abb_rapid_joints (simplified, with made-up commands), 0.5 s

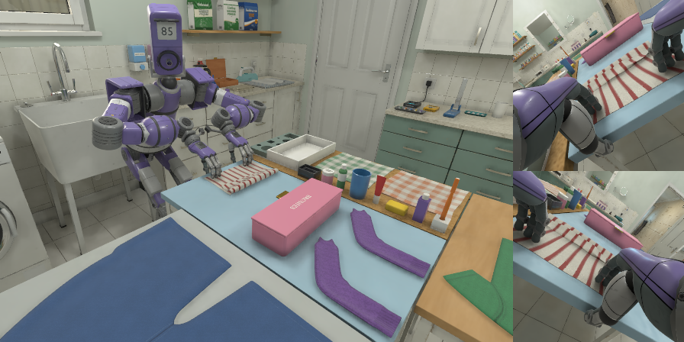R joints 119 44 -99 134 24 -87 98, 512 -87 6, 27 2 -96, 96 -4 27, 53, tips 15 13 124, 21 80 125, 4 82 125, -12 80 121. L joints 102 41 -80 131 21 -89 83, 518 63 6, 25 -5 -97, -97 3 -25, 57, tips 15 -11 124, 21 -82 125, 4 -84 126, -13 -83 121. Torso joints 270. Base. Camera 1329 -759 542, -59 68 -45, 75 66 3
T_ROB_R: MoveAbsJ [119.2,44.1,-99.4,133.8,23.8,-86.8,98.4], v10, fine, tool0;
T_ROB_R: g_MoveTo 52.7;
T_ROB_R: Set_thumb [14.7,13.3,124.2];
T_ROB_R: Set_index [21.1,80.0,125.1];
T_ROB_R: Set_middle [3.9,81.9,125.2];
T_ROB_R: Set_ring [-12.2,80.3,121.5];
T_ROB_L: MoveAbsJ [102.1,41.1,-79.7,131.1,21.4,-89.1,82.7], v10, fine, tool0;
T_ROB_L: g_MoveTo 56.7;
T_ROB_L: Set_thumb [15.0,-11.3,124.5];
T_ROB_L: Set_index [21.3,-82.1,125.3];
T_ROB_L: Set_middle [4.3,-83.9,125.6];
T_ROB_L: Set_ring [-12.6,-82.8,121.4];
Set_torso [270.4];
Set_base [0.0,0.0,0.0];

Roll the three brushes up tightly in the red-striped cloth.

T_ROB_R: MoveAbsJ [117.0,44.0,-101.7,137.4,14.8,-90.7,101.2], v30, fine, tool0;
T_ROB_R: g_MoveTo 37.4;
T_ROB_R: Set_thumb [14.8,21.2,124.2];
T_ROB_R: Set_index [21.1,71.6,125.1];
T_ROB_R: Set_middle [3.9,73.5,125.1];
T_ROB_R: Set_ring [-12.2,70.8,121.5];
T_ROB_L: MoveAbsJ [100.0,41.8,-81.8,134.5,13.7,-90.5,84.9], v30, fine, tool0;
T_ROB_L: g_MoveTo 40.7;
T_ROB_L: Set_thumb [15.0,-18.9,124.5];
T_ROB_L: Set_index [21.3,-72.6,125.4];
T_ROB_L: Set_middle [4.3,-74.2,125.6];
T_ROB_L: Set_ring [-12.6,-73.3,121.4];
Set_base [0.1,0.0,0.0];
